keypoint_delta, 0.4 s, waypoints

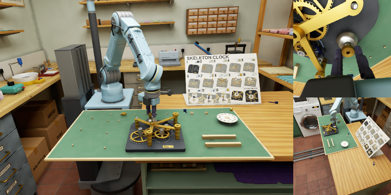R 11 400 778, 0 100 1, -66 0 75, 24. Base. Camera 482, -2 38 93, 100 5 0

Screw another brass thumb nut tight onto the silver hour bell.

R489502495459500497536500501 B500500500
